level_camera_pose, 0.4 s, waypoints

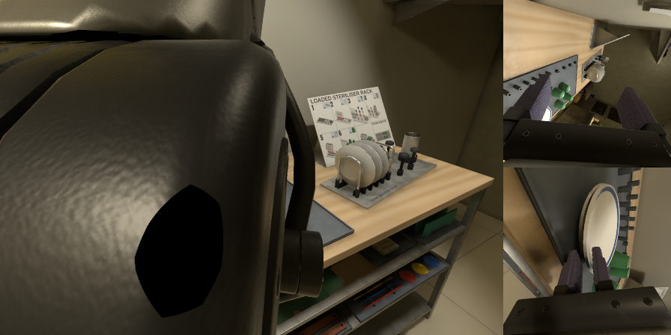R -93 425 349, -36 56 75, -25 -83 50, 17. L -388 165 694, 76 45 48, 44 -89 14, 94. Base. Camera 474, -3 45 89, 100 6 0
R477606337464556575475417550017 L403541423576545548544411514094 B500500500

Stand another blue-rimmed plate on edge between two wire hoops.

R476607338463555575476416549000
